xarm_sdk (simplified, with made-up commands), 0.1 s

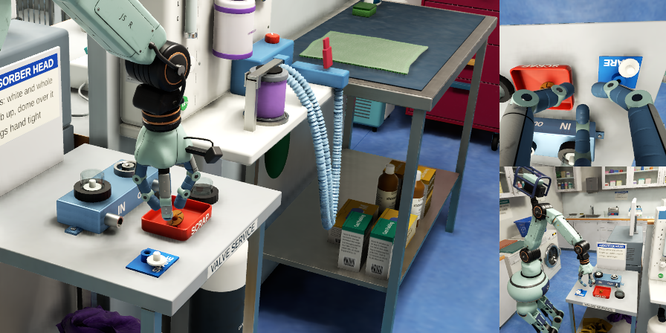R 442 -168 981, 11 -4 -99, -75 65 -11, 26, tips 0 -21 147, 18 10 146, -18 10 147. Camera -712 -575 1603, 89 21 -41, 26 -97 6
arm.set_servo_cartesian([442.1, -167.5, 981.2, -173.7, 2.6, -130.6])
arm.set_gripper_position(154)
arm.move_thumb(0.0, -20.8, 146.7)
arm.move_index(18.1, 10.4, 146.3)
arm.move_middle(-18.1, 10.3, 146.7)

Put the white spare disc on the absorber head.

arm.set_servo_cartesian([399.0, -174.5, 979.1, -176.8, 1.6, -132.9])
arm.set_gripper_position(155)
arm.move_thumb(0.0, -20.7, 146.8)
arm.move_index(18.8, 10.8, 147.1)
arm.move_middle(-18.4, 10.6, 146.8)
